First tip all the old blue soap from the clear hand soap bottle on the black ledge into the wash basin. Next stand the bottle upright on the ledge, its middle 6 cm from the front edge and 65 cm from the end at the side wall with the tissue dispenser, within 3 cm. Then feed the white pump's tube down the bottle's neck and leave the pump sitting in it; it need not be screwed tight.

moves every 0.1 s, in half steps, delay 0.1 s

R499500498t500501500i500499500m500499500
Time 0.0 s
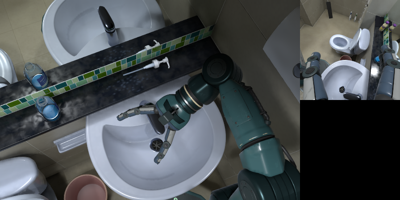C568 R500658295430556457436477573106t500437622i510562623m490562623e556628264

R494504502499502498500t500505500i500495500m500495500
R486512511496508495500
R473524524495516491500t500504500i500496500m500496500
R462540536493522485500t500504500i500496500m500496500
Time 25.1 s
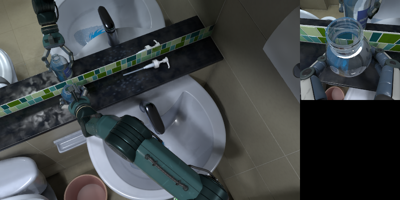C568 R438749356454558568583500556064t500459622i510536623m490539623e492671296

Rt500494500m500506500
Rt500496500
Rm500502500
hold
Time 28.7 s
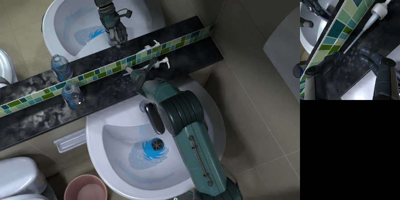C568 R500750383482578560579547461039t500473622i510526623m490526623e526664313

R561506531480540529500
R558504528480540529500
R555502520481536528500
R553500512483532524500
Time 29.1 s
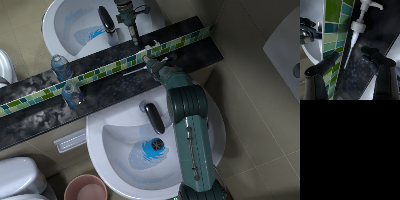C568 R512752390481583552552554434040t500473622i510526623m490526623e529667317

R543498509488524517500
R528498503493516511500
R513498500497508505500
R504498499
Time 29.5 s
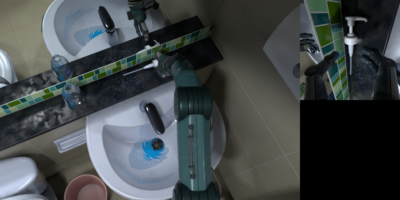C568 R519752392479585548535553423040t500473622i510526623m490526623e532669318

hold
hold
R498506501
R497514505
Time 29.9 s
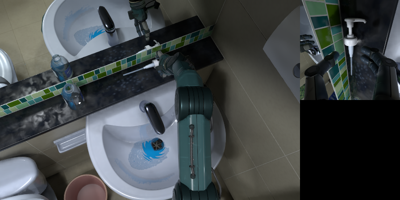C568 R519752392479585548534553422040t500473622i510526623m490526623e533669318

R494526512500502500500
R494534518502504499500
R492536519502504499500
R494532518
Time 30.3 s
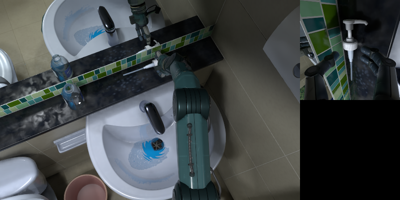C568 R518757395480585548533553422040t500473622i510526623m490526623e532676320

R496526514
R497518510
R497510505
R498506501
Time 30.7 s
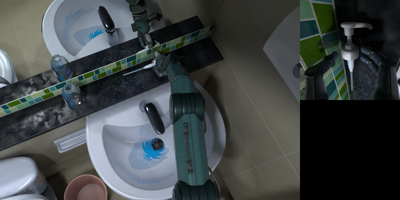C568 R517764399480585549533553422040t500473622i510526623m490526623e531686321

hold
R500500497
hold
hold
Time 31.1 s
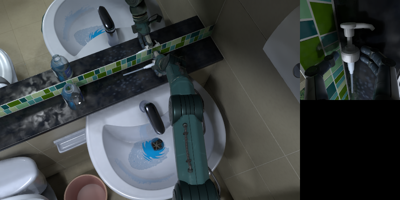C568 R517765399480585549533553422040t500473622i510526623m490526623e531688321

Rt500505500i500496500m500496500
Ri500495500m500495500
Rt500505500i500495500m500495500
Rt500505500i500495500m500495500
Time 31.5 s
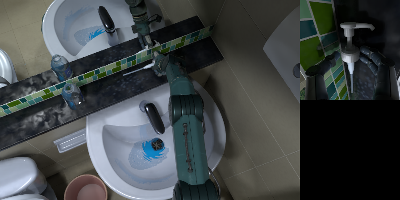C568 R517765399480585549533553422033t500476622i510523623m490523623e531688321

Rt500501500i500499500m500499500
Rt500505498i500497499m500497499
Rt500509497i500494498m500494498
Rt500512496i500492497m500492497
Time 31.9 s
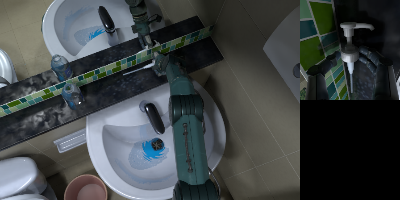C568 R517765399480585549533553422031t500477622i510522623m490523623e531688321

Ri500492498m500492498
R502492496m500492498
R504486492
R506474485503500498500
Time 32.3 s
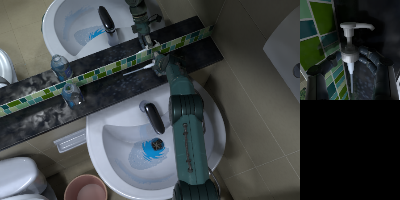C568 R517764399480585549533553422030t500478622i510522623m490522623e531686321

R505460478507498492500
R501444469513494487500
R494434464518492483500e498404481
R488442466518492483500e509424480
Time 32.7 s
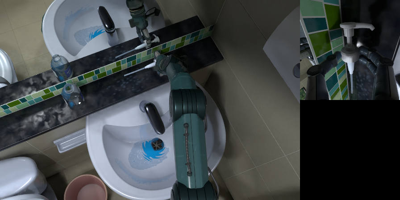C568 R517754395484582555538556427030t500478622i510522623m490522623e529668318

R493456472514492486500e518456478
R488462476514492489500e517474473
R481462477515492490500e510478471
R469448471520490487500e499472463
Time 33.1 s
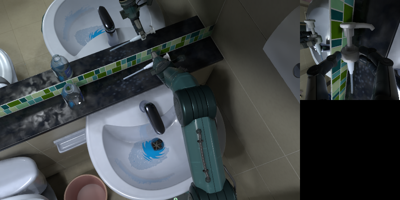C568 R516745390489577563547560435030t500478622i510522623m490522623e532662314

R453430466529484482500e490464452
R446420464535482480500
R443418464535482480500
R446418464535482480500
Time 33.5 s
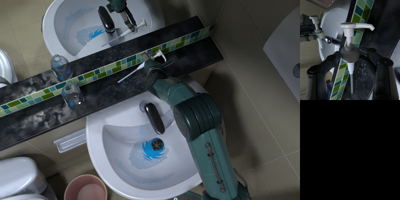C568 R506729383491562578562565456030t500478622i510522623m490522623e530652301

R446418464535482480500
R444420465535484477500
R441422465534486475500
R437430466532490472500
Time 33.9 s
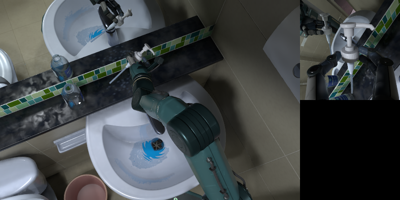C568 R496713377489544589575562479030t500478622i510522623m490522623e526646295

R428438468529494469500
R419446470525500464500
R411454469523508461500
R405458468522512460500
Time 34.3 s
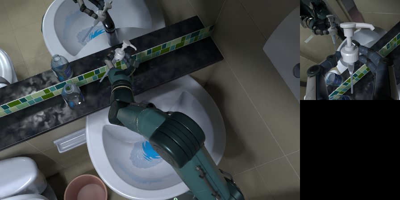C568 R481699370492526596589546495030t500478622i510522623m490522623e516643289

R405460468520512458500
R410460467519512459500
R413462467518510462500
R415472468516508469500
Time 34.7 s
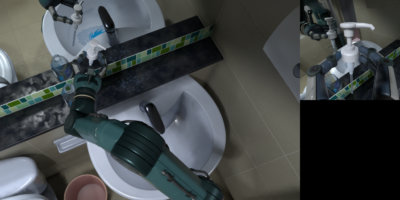C568 R458689363508510599598515491030t500478622i510522623m490522623e492649283

R421484468514506476500
R434496471509504485500
R446506474505502493500
R462508482
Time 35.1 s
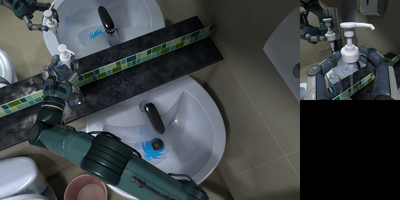C568 R442687357513501599599500487030t500478622i510522623m490522623e478656279

R477506487
R489502493
hold
hold
